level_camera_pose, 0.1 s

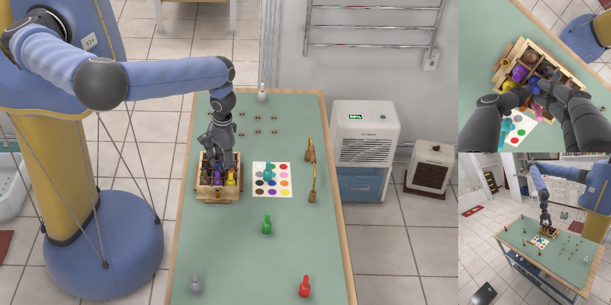R -30 1218 1345, -4 100 5, -52 -7 85, 4, tips 0 -14 175, 15 15 178, -15 10 176. Base. Camera 1309, 0 66 75, 100 0 0
R493805586496600505448493585004t500500500i500500500m500500500 B500500500

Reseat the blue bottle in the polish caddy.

R493805586496600505448493585002
